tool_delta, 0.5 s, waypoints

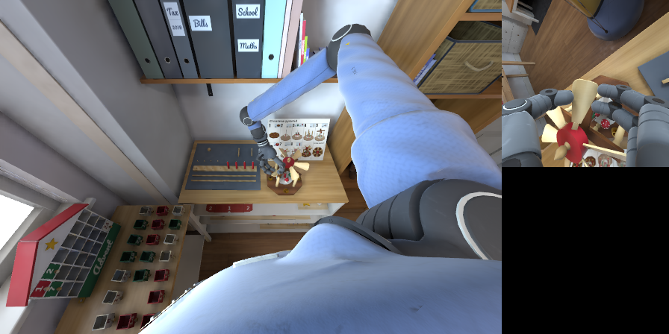R 139 783 540, 40 82 -42, -65 57 50, 32, tips 0 -30 159, 15 28 161, -15 21 161. Base. Head -23 53. Camera 976, 0 80 60, 100 0 0

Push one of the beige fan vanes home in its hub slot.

R511502500500500500486t500511495i500490496m500493497 B500500500 E501500
